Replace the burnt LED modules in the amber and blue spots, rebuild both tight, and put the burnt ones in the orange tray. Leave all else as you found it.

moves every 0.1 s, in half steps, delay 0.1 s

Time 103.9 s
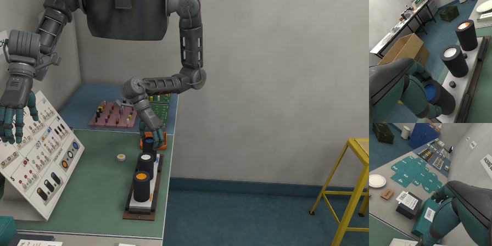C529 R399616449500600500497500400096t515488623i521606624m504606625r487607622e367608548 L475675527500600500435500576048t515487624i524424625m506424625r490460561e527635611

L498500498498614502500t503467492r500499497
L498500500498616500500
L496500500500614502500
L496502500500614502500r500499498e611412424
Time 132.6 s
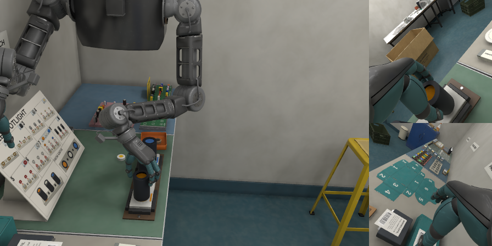C529 R398616413500600500497500400096t515488623i521606624m504606625r487607622e365608513 L473674472500600499409500541068t515495624i524412626m506412625r490458560e512635549

L500500502500572500500r500501505
L502500500500594500500m501500500r500501504e610478510
L502500500500608500500
L502500500500614500500r500500501
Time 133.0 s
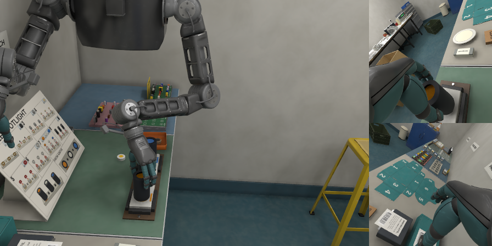C529 R398616413500600500497500400096t515488623i521606624m504606625r487607622e365608513 L473674471500600500451501587068t515495624i524412626m506412625r490460565e532631551

L500500502500616500500e624438493
L500500502500616502500
L502498498502612502500
L500498498502608502500
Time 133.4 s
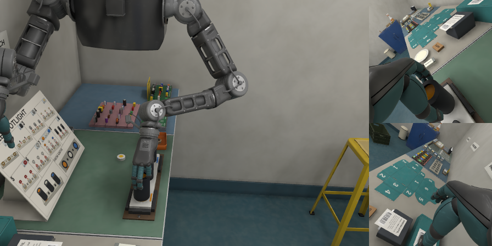C529 R398616413500600500497500400096t515488623i521606624m504606625r487607622e365608513 L473674472501600500521500598068t515495624i524412626m507412625r490460566e551621549

L500500498500602502500
L502500498500592502500
L500498496502586502500e522430433
L500498496502582502500e509428422
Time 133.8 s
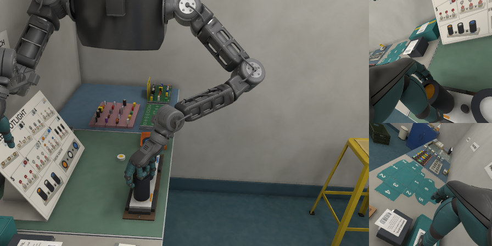C529 R398616413500600500497500400096t515488623i521606624m504606625r487607622e365608513 L473674472501600500585499553068t515495624i524412626m507412625r490460566e563603536

L502498494500578502500
L502500496502576502500
L496500498502580502500
L496498498500594502500e452504446
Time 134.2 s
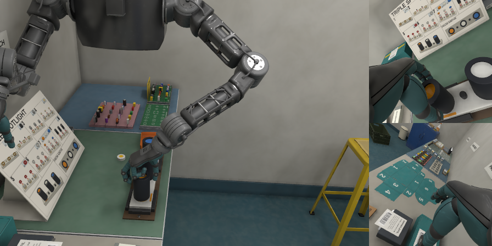C529 R398616413500600500497500400096t515488623i521606624m504606625r487607622e365608513 L473674471500600500600500500068t515495624i524412626m507412625r490460566e560597525

L498498498500606500500
L498498498500612500500
L498500498500614500500
L498500500500616500500e412492437
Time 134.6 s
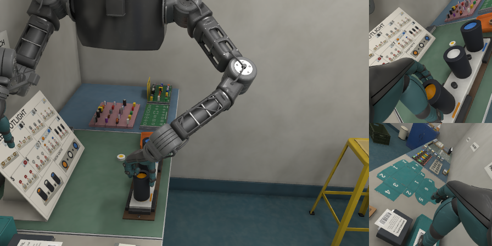C529 R398616413500600500497500400096t515488623i521606624m504606625r487607622e365608513 L473674471500600500577500436068t515495624i524412626m507412625r490460566e550598515

L500500500500616498500
L500500498498616498500
L500500500498616498500t500495500i499505500m500505500e425482459
L500500500500616498500
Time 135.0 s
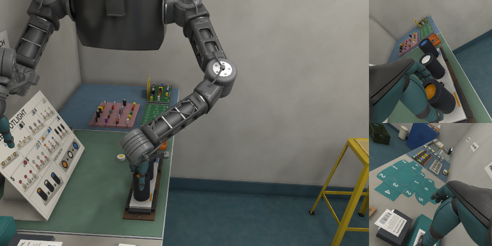C529 R398616413500600500497500400096t515488623i521606624m504606625r487607622e365608513 L472674472499600500494500400066t515494624i524413626m507413625r490460566e529595502

L500500500500610498500i500505500m500505500
L500502500498590498500t500496500i500505500m500505500
L502502500498564498500t500496500i500505500m500505500e484484487
L502500500500534500500t500496500i500505500m500505500
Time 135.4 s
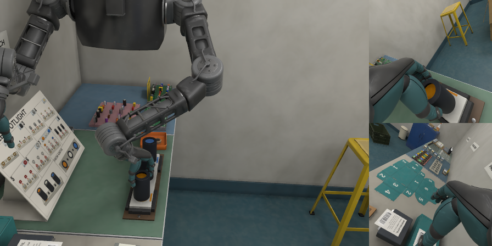C529 R398616413500600500497500400096t515488623i521606624m504606625r487607622e365608513 L473674472500600500434500425054t515488624i524419626m507420625r490460566e522592498

Lt500496500i500499500m500505500
Lt500501500m499500500
Lt500494499i500504499m500503499
Lt500487498i500508499m500507498r500500497
Lt501483498i499510499m500509498
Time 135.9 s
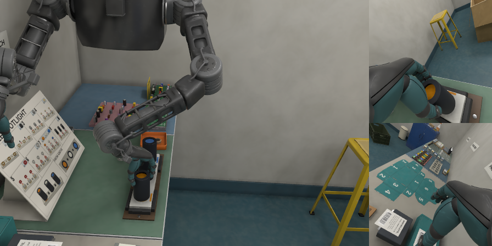C529 R398616413500600500497500400096t515488623i521606624m504606625r487607622e365608513 L473674472500600500431500428050t515486624i524420625m506421625r490460565e521591498

L500500500500494500500m500509498r500500497
L500498500500474500500t501483498i499510499m500510498r500500497
L500498502500450500500
L500500502500422500500r500500497
